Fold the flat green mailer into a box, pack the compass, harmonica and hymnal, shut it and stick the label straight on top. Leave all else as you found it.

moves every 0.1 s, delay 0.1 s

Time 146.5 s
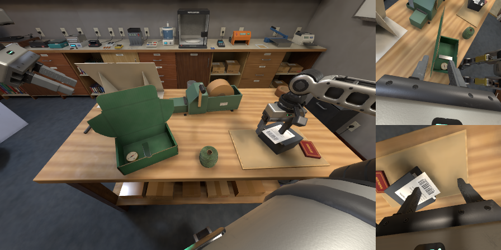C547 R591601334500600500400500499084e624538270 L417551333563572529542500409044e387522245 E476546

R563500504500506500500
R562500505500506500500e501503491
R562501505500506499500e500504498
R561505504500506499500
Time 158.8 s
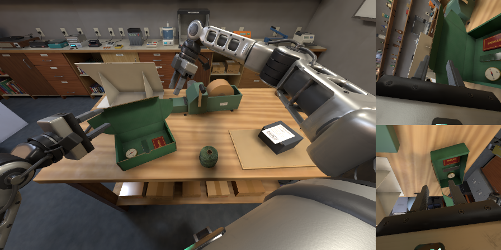C547 R485573367456587477543498410046e560535329 L434570322527529592517592466040e407594213 E476546

L475502506466498489504e478467544
L474507510467498490500e485467544
L474508511467497491500e491466544
L475508511466497491500
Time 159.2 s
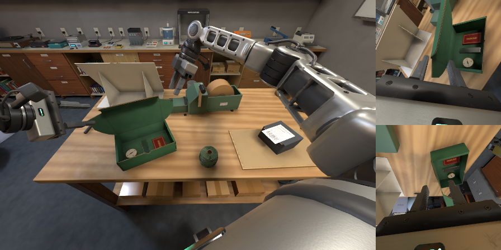C547 R485573367456587477543498410046e560535329 L423569324534565568533560427044e397581232 E476546

L476507511468497491503
L478506509471498492500e497458533
L480505508474498493500e498456528
L484502505482498496500e500466519
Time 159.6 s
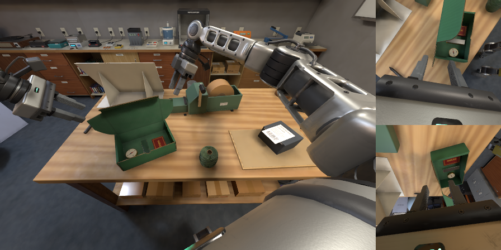C547 R485573367456587477543498410046e560535329 L413572328543584533541514410047e396564249 E476546

hold
L498501500499499500500
hold
R500501500500500500491 L500501501501499500490
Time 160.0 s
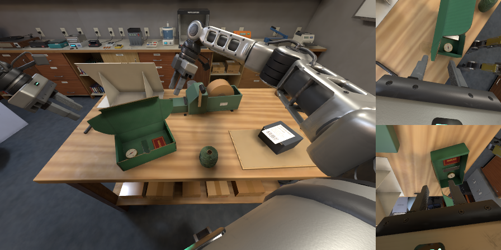C547 R485573367456587477543498410046e560535329 L409573330546587520543498410047e396555254 E476546

R493510497507502498500 L506509504504498507500
R482522493516505497490 L514521507508496515486
R479527492515504498500 L517528508508497513500
R484526495507502500470 L513527509504499505470
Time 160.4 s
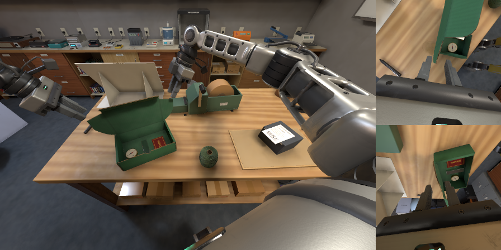C547 R481578365457590489540508409030e562536328 L412577331535590526546508411030e395559252 E476546

R490518499 L507519507501500501500
R496509500500500500500
hold
hold
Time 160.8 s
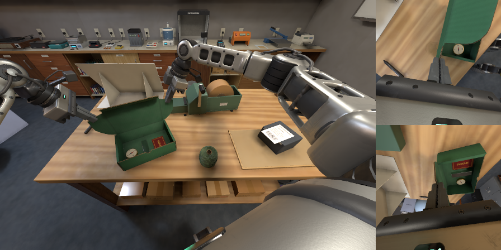C546 R477584365457590496538514409002e562538329 L414584334530590531546515413002e396563251 E476546

hold
L504508502
hold
R497509497498509501500 L505508500499491498500
R497509493497524502500e516498497 L508509498500476496500
